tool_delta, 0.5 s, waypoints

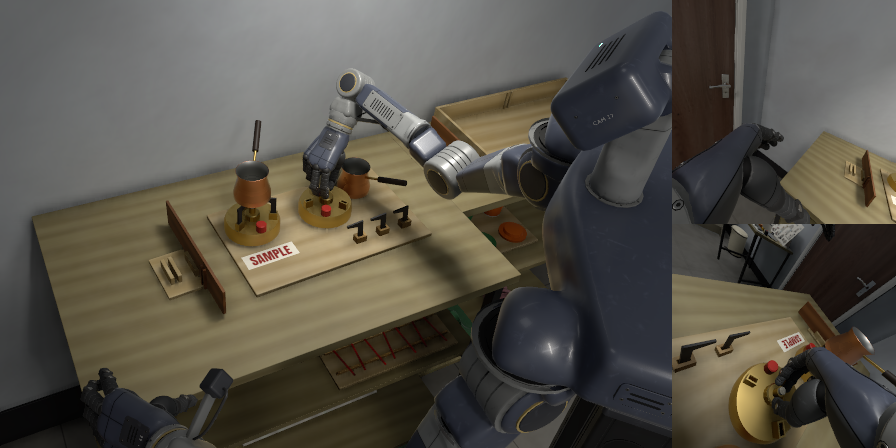R 56 975 1206, 0 100 0, -53 0 -85, 14, tips 15 32 124, 24 62 125, 6 60 125, -10 40 66, -21 39 59. L -189 783 525, -4 62 78, 97 20 -11, 96, tips 15 12 123, 21 -106 124, 4 -106 125, -13 -107 122, -28 -104 102. Base. Camera 1052, 5 67 74, 100 -8 0

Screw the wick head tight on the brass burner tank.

R501500501500500507486t500508498i499496499m500494498r500500498l500500498 L500500499500500500500 B500500500
